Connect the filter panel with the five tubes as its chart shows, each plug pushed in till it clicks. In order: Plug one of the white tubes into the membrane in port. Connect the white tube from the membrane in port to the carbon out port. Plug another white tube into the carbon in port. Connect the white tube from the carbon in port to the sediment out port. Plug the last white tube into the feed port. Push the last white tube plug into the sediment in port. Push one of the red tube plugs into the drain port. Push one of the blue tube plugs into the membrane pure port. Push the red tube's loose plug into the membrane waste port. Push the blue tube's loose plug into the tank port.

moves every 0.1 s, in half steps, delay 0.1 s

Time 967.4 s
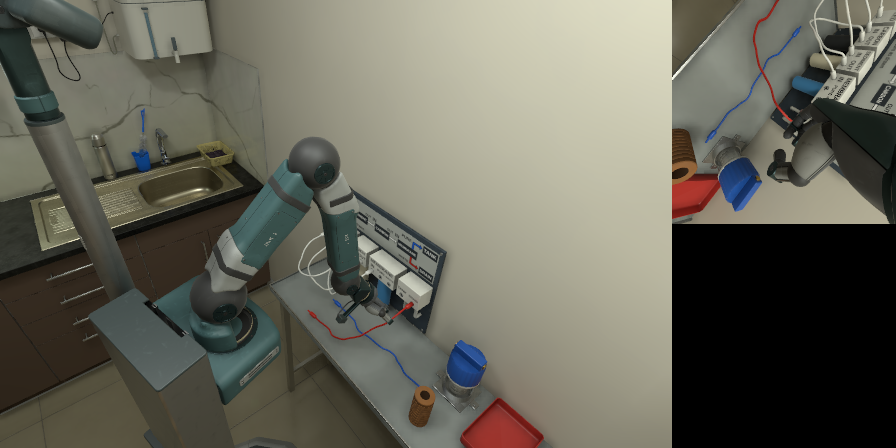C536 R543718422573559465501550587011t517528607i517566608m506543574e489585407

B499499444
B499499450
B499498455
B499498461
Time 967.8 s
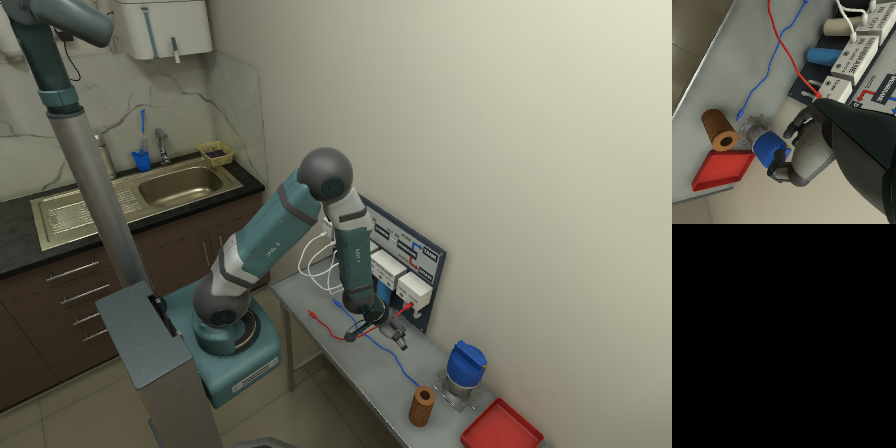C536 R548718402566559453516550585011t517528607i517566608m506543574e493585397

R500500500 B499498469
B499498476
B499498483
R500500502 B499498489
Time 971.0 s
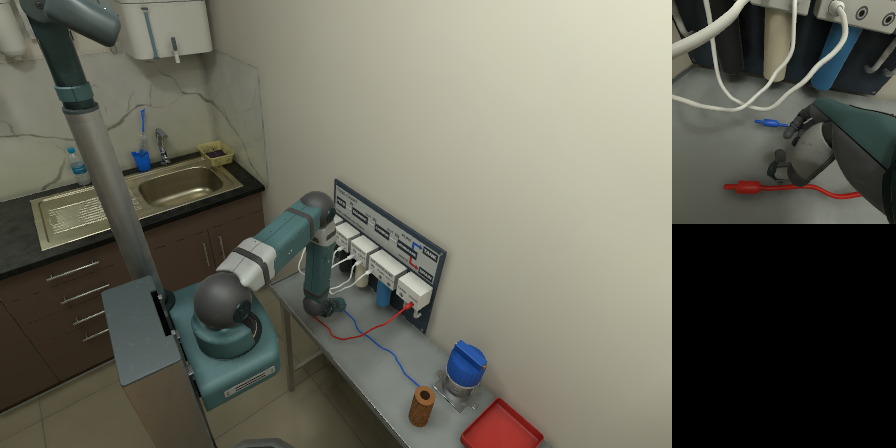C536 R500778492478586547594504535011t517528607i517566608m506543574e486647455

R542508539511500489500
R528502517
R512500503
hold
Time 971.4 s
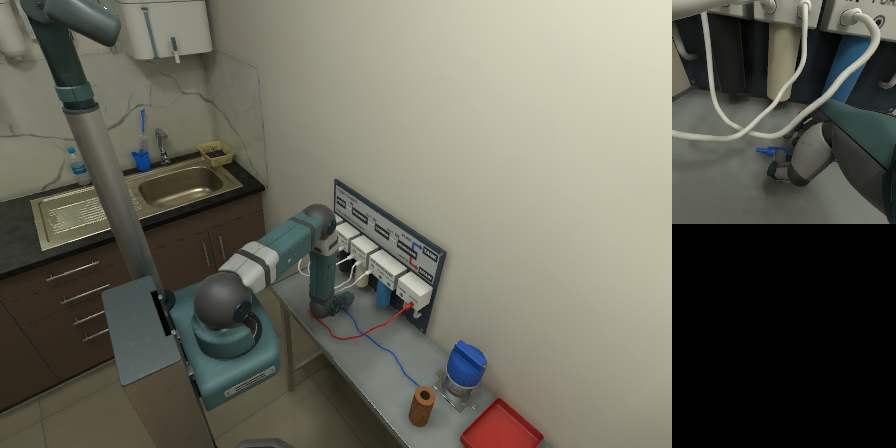C536 R507779499484583553593495535011t517528607i517566608m506543574e487651455

hold
hold
R502510502497494494500
R502520504493488487500t501504500i501495500
R500530502493488489500
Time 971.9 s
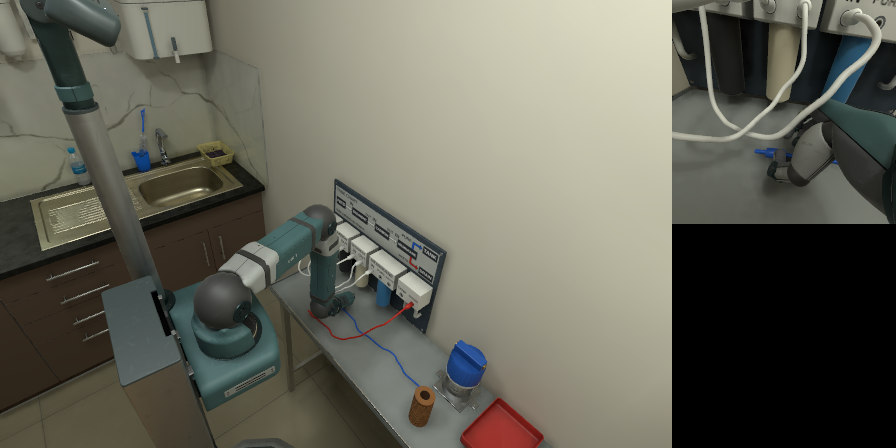C536 R507781500485584552592493538011t517528607i517566608m506543574e487653455

R500532500495492493500t500504500
R500520500t500503500i500495500
Ri500495500
Rt499499500i499500500
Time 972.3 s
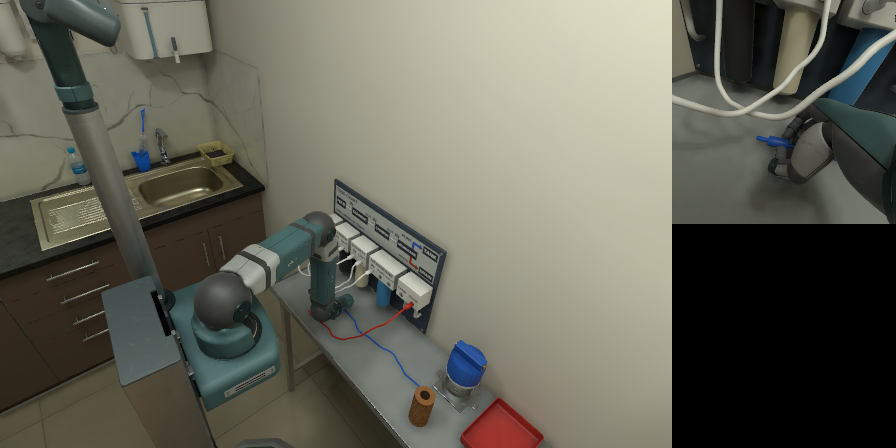C536 R507786500487587548590490543003t518533606i518560608m506543574e487657455

Rt500502499i501496498m500500499
Rt500507497i502492496m500500497
Rt500510496i502489495
Rm500500497
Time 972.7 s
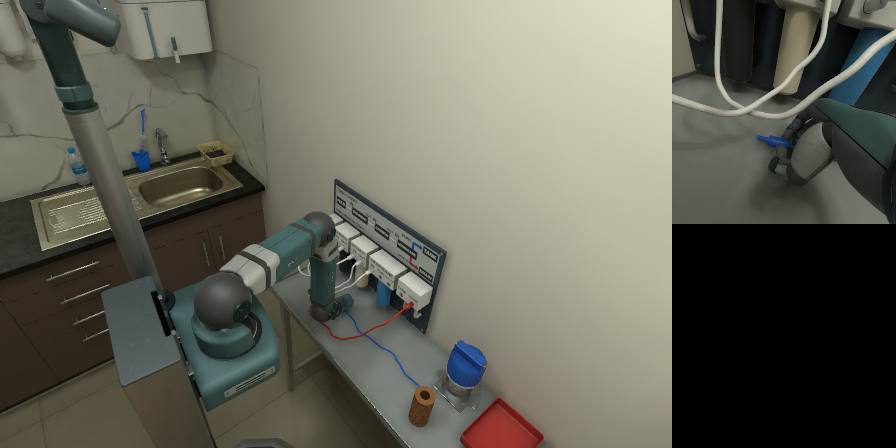C536 R507786500487587548590490543002t519534606i519558607m506543572e487657455

Ri501490495m500500497
Rt500510495i502490495m500500497
R500502498m500500497
R493488493m500500497
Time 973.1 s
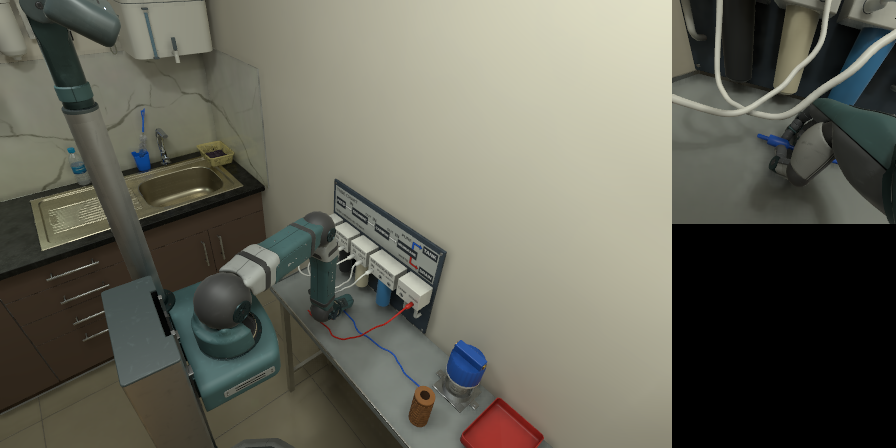C536 R507786500487587548590490543001t519534606i519558607m506543569e487657455

R484472486
R471466472502502504500t500508496i501491496m500500497
R463470457503506508500t500505498i501494498m500500497
R476474447506518519500t500504498i501495498
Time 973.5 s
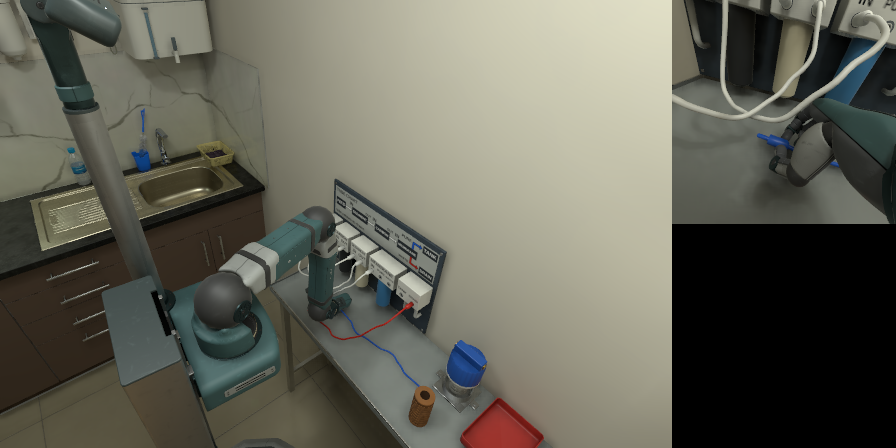C536 R503780495485586549590492542002t519534606i518557608m506543566e487650455

R494476445509532529500t500506497i501494497m500501498
R508476447510538533500t500507496i501493496
R516476450508540533500t500508495i501492495
R521472456508540531500t500505497i501495497m500501499
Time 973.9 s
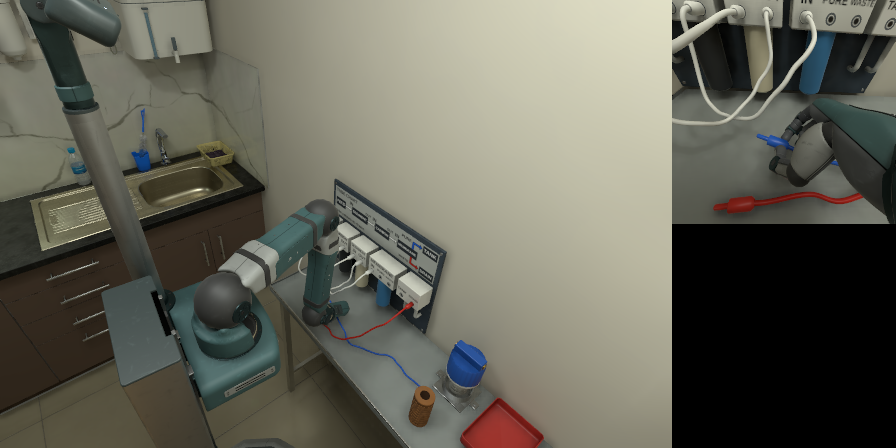C536 R502774484481579558598510519002t519534606i518557608m506544563e491644452

R525462461506540531500t500504498i501496498
R531450463504542533500
R534438468504542533500i501495498
R539424476502540530500t500506497i501494497
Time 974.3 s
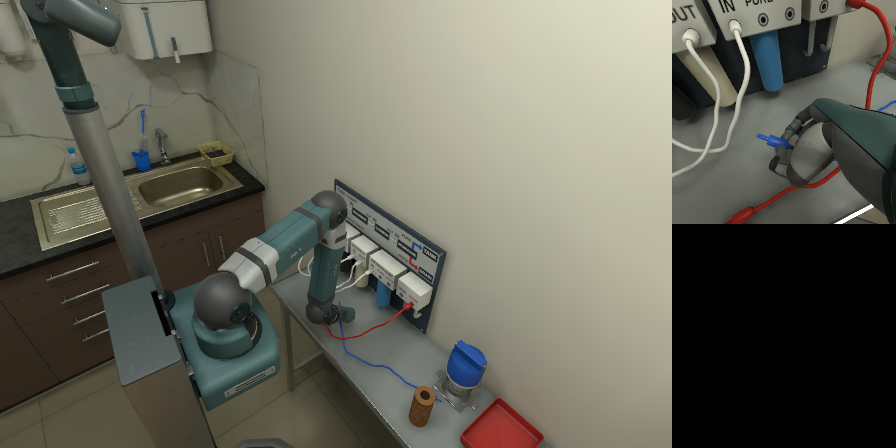C536 R508765476483571568594534489003t518534606i519558608m506545562e495629446

R544416483498540532500t500507496i501493496
R546416489498542532500t500508496i501492496
R543420495498542532500t501509495i502491495
R538432502498542532500t501510495i502490495
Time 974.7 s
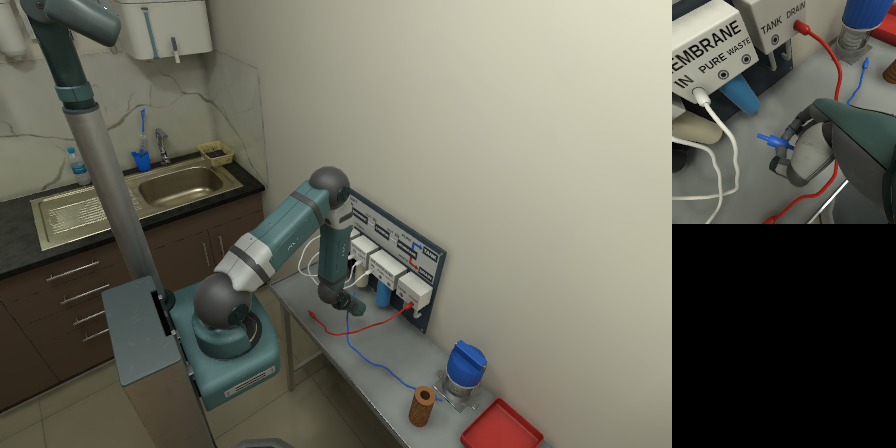C536 R517747473489567573575554462003t518534606i518558608m506545562e492607436

R535444508498542530500
R534458516496542530500t501511495i502489494
R531474526495540528500t500508496i501492496
R530502540496530520500t500505498i500495498
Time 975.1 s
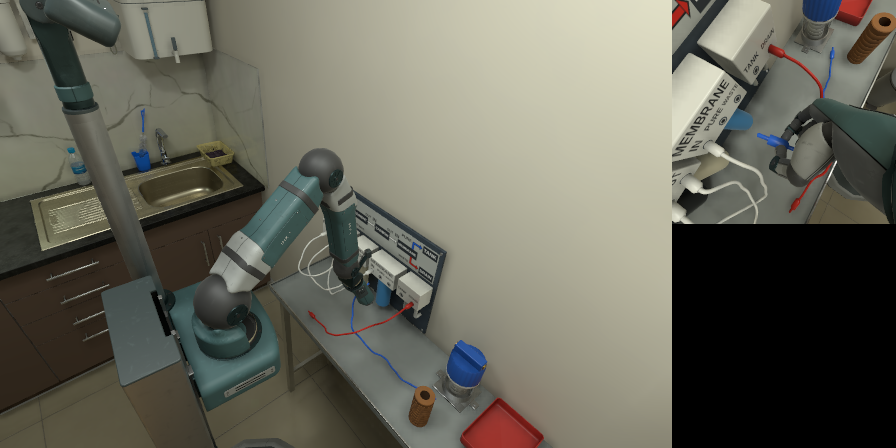C536 R525735475497567574545567441002t518534606i520557608m506545562e489599432

R528528550497516512500
R525532545497506506500i501494497
R522522533
R512510516
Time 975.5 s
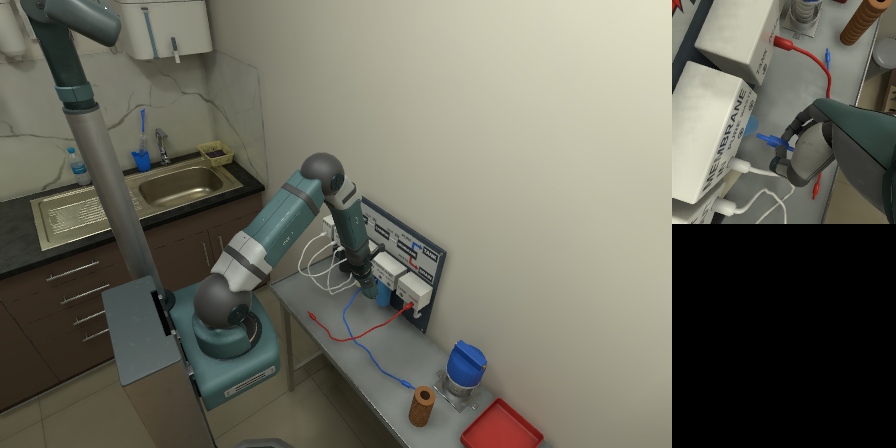C536 R531740485500569573532569435003t518534607i518558608m506545562e491607437

hold
hold
hold
R505500505
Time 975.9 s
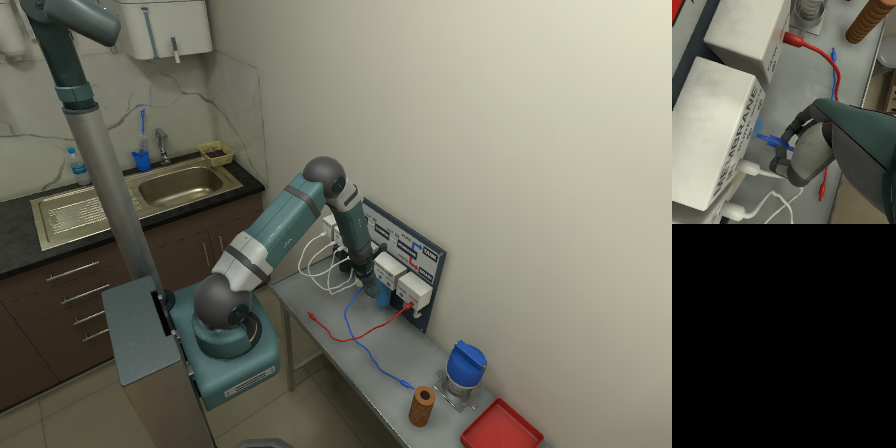C536 R532741486500568573532569435003t518533607i518557608m506545562e491607437

R509500511
R511500511500500500500
R513500510
R515500506
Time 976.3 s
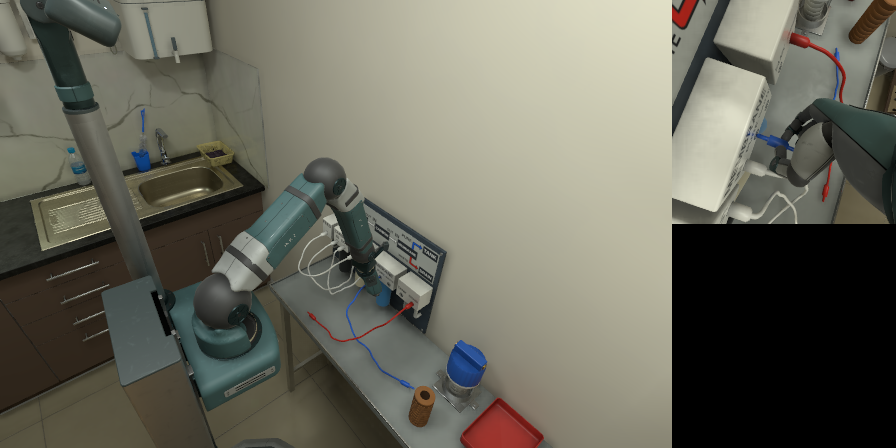C536 R534741488500568573532569435003t518534607i518557608m506545562e492609438

R514500504500502500500
R509498505t501506497
Rt502507496i501493496
Rt503508496i502492495
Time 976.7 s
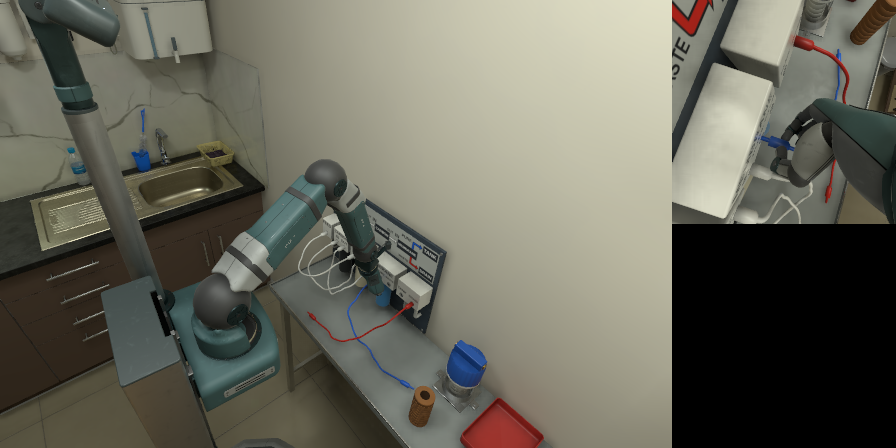C536 R535741489500568573531569435003t517534606i518558608m506545562e492609438

Rt503509496i502491495
Rt503511495i502489494
Rt503517490i503484489m500500501
R505500505t504523485i505479484
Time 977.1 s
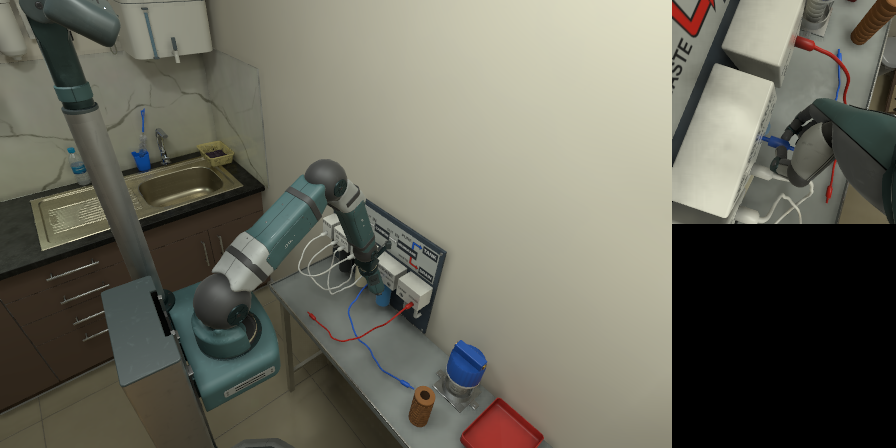C536 R536741489500568573532569435002t517534606i518557608m506545562e492609438

R509500505
R509498505t504524485i505478484
R509498507
R511498509m500500499
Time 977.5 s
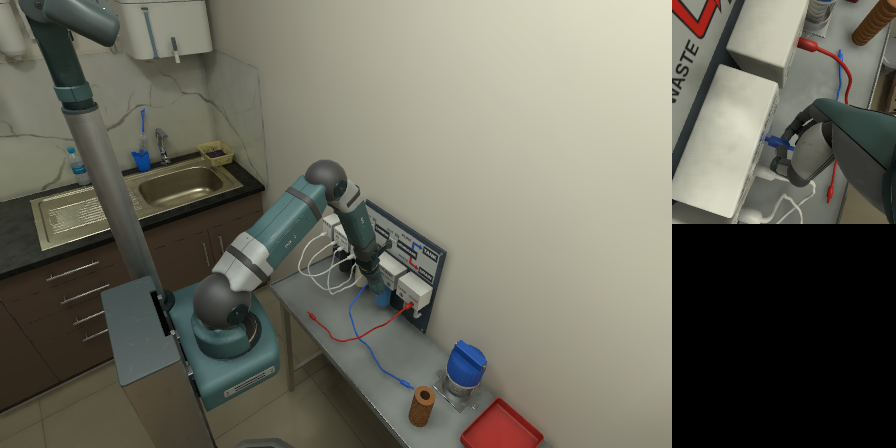C536 R536741490500568573532569435002t517534606i518557608m506545563e492610438

R511500509
R513498510
hold
hold
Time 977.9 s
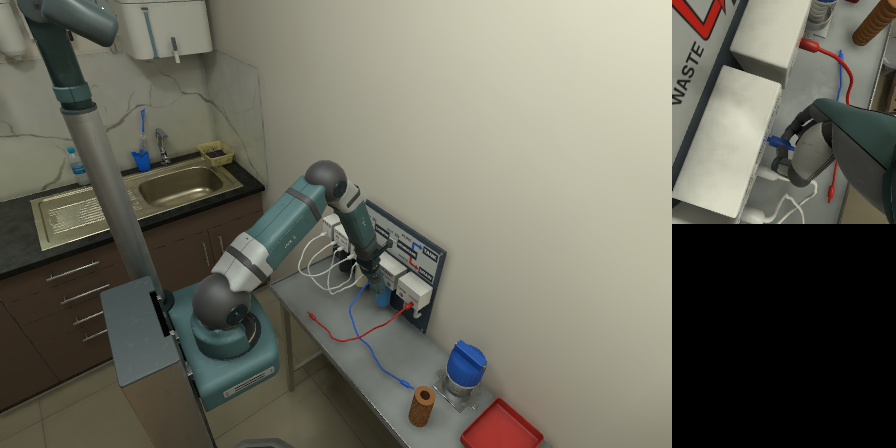C536 R537740490500568573532569435001t516535606i518558608m506545562e492610438

hold
R505500505t506521487i505480485
R500500502t503510495i502490494
R496500498t500499500i500501500
R491502493t500497500i500503500
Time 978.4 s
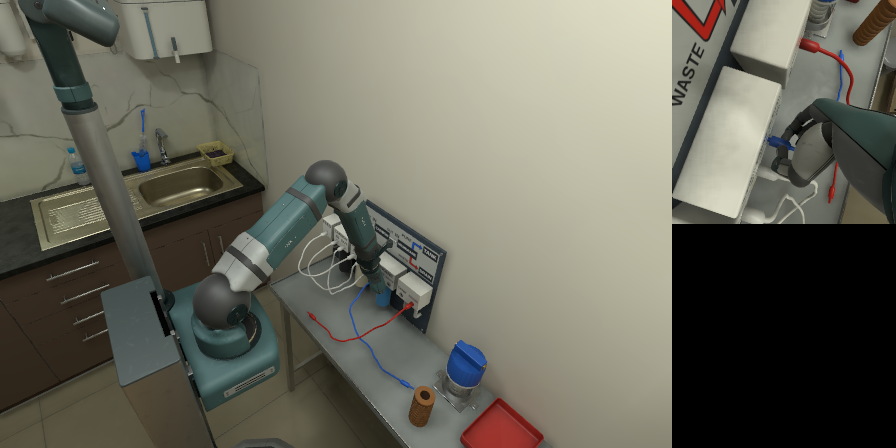C536 R537740490500568573532569435002t517534606i518557608m506545562e492609438

R482502486t499495501i499505500
R474504479t501505498i501495497m500498512
R480502484t502510496i502490495m500498509
R489502491t502511495i502489495m500499506
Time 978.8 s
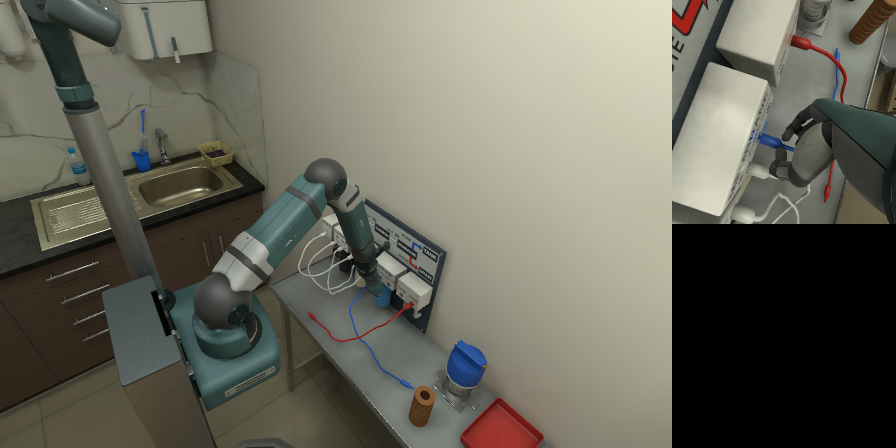C536 R533741487500568573532569435002t517534606i518558607m507543568e491608437

Rt500501501i500498502m500501504
Rt500502499i500498500m500501502
Rt501512493i502489493m500501500
R500500500t503522485i504481485m500500497
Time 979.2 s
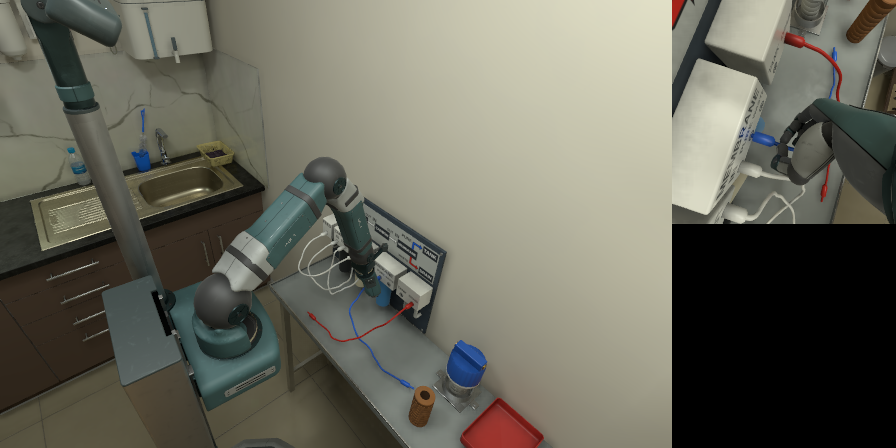C536 R532741486500568573532569435000t518537605i519553606m507544573e491608437

Rt504524484i505479484
Rm500500497
R504502504t504524483i505478483m500500497
R507502507t504525482i505477482m500500497
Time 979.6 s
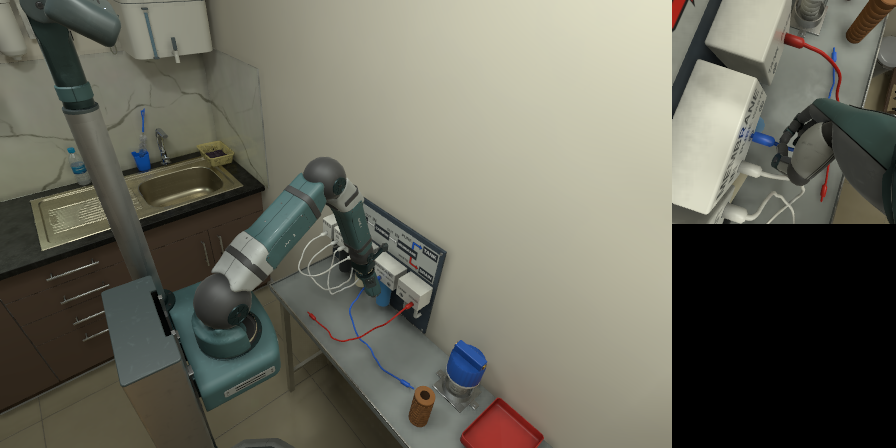C536 R533741486500568573532569435000t518538606i519553607m507544569e491608437

R509500509m500500497
R512500514t504526481i506477481m500500497
R514500516m500500497
R516500518m500500497
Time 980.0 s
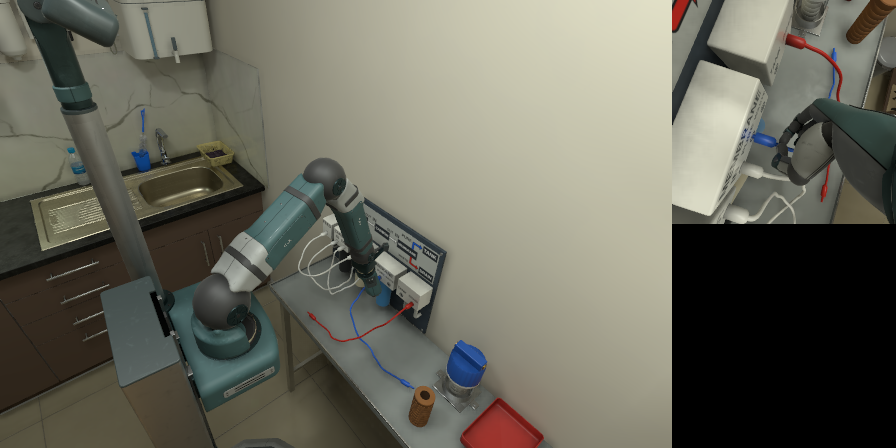C536 R533741487500569573531569435000t518538607i519552608m507544566e492608437

R519498522i506476480m500501498
R521498523
R521500523m500501499
R521500523
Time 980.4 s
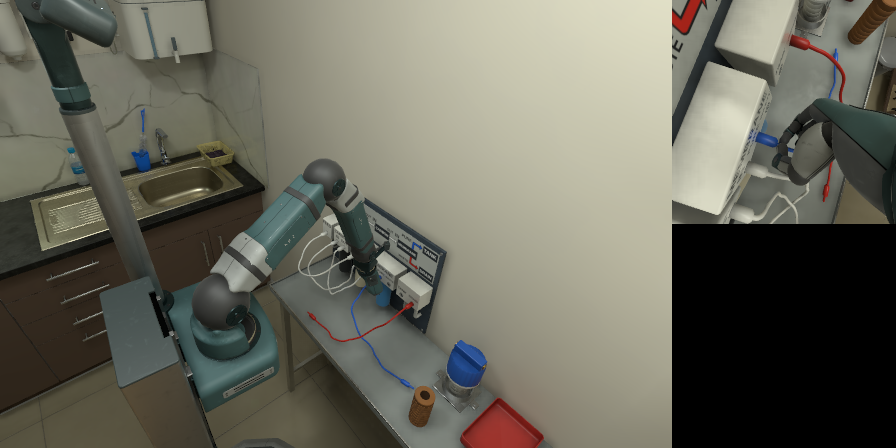C536 R534741488500569573531569435000t517538607i519553608m507545563e492609438

R521500523
hold
hold
hold
R516500518t504523483i505479482m500500501
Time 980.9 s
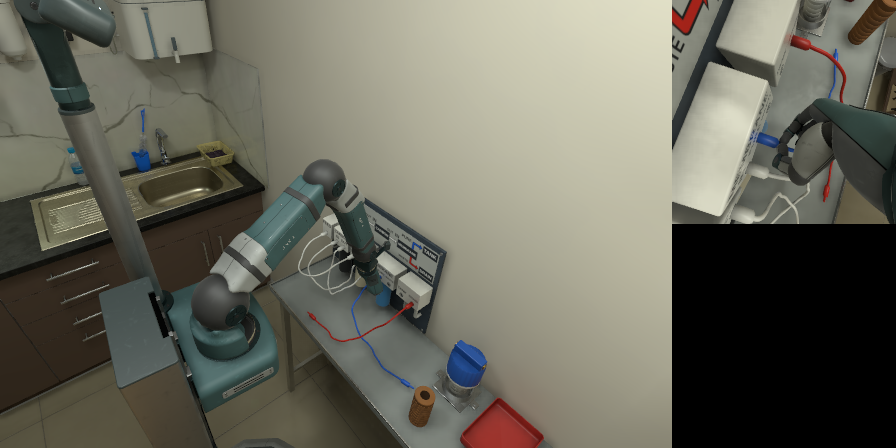C536 R534741488500569573531569435000t517538607i519553608m507545563e492609438

R509500513t502512492i502491492m500499505
R503500510t501497499i499507498m500498509
R500498504t500490501i498513500m499501508
R500482484t500487502i497514501m499500506
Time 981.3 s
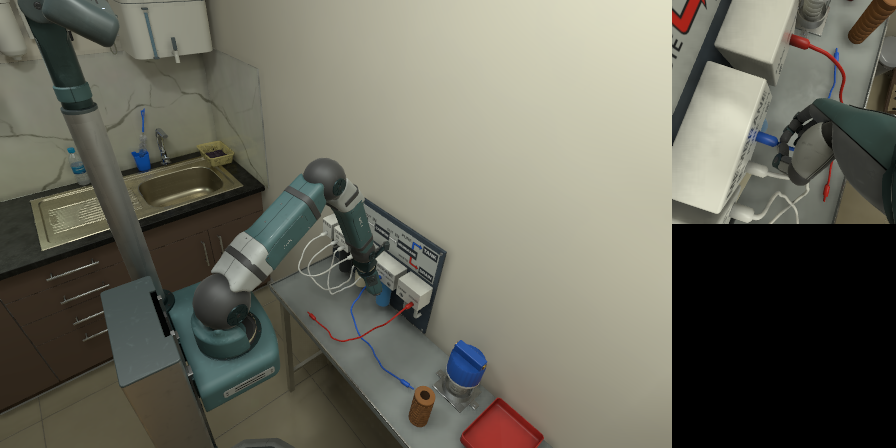C536 R534740488501568573532569435000t517536605i519558606m507544570e492608438

R493468459500502500500t500490502m500500502
R467466438503490492500t500497500i499503500m500500502
R438482426504474482500i500499500m500500502
R417508432503460476500
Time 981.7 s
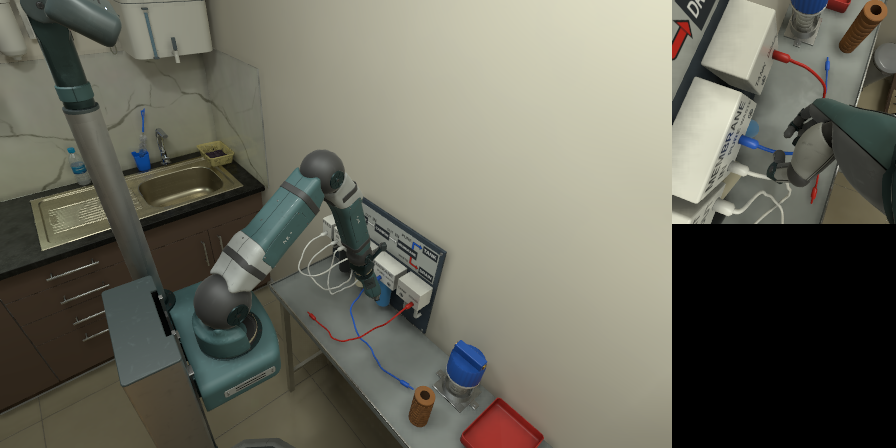C536 R527735476499567574542568439013t517527607i517567608m506544573e489599432

R402530442502452470500
R395542451502448468500
R392548461502446466500
R390554473502446468500
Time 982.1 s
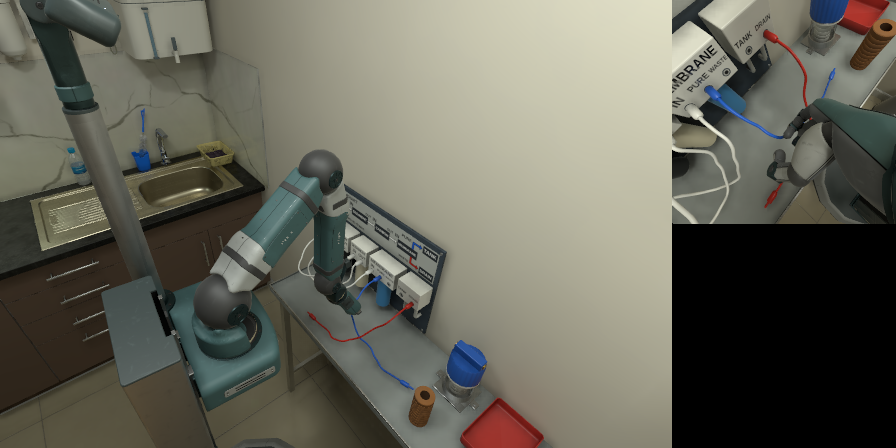C536 R504743464486568572576554464012t517528607i517566608m506544574e490605437

R391560485504448470500
R401564502504448470500
R413566518504446470500
R443562540504448466500
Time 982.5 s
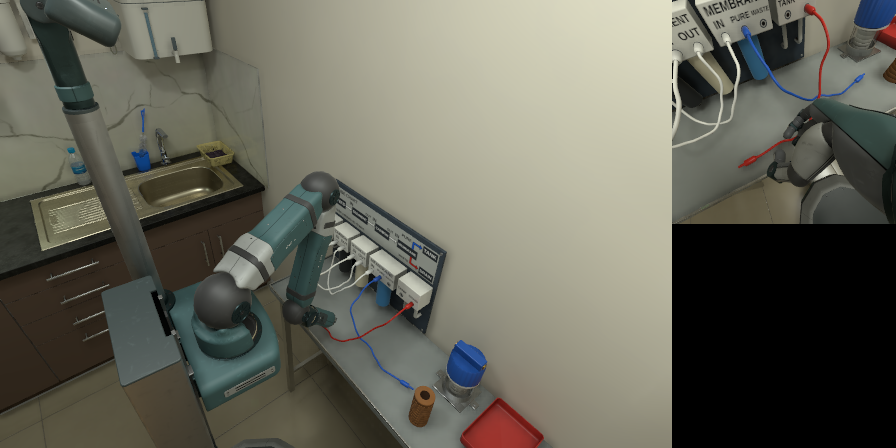C536 R481759464473572563595531505012t517528607i517566608m506544574e486629453

R473558561502450464500
R501558579500454462500
R520556585500460462500
R523552565499474472500
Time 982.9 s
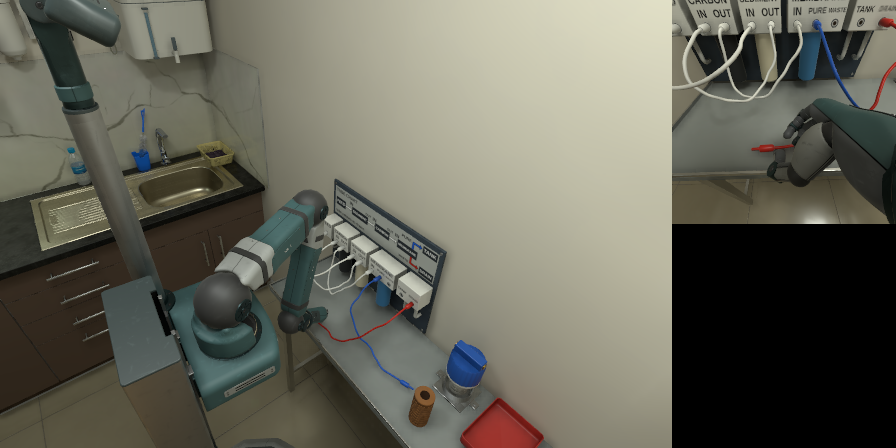C536 R481770478475579556594507534012t517528607i517566608m506544574e481645459

R516544538500486486500
R508526515501494494500
R504508504
R502500500500500500500
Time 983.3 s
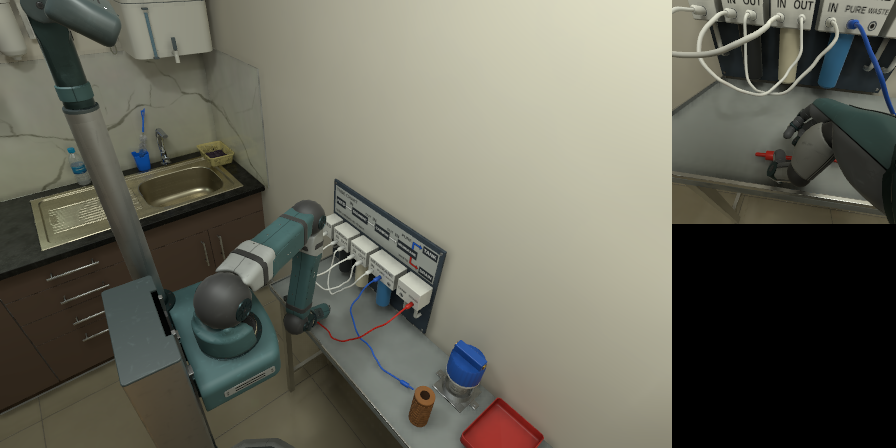C536 R483777483477581554592500540012t517528607i517566608m506544574e480651459

hold
R500502500
R500514502
R499528506
R501536508
